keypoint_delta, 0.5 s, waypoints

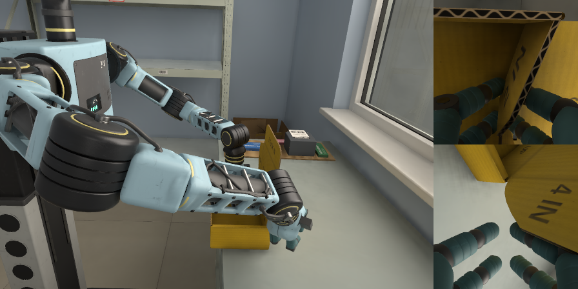R 185 434 544, 33 77 55, 41 -64 65, 9, tips 18 -13 131, 19 12 130, -19 12 130, -19 -12 131. L 74 533 823, 4 100 0, -2 0 100, 0, tips 17 6 130, 19 -7 130, -19 -9 131, -19 5 130. Base. Camera 1331, 1 38 92, 100 -3 0

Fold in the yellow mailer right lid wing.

R449499533494504498495499506t500499500i500503501m500503501r500497501 L496513499501499499501499499t501482491i500526484m500526484r500474483 B499500500
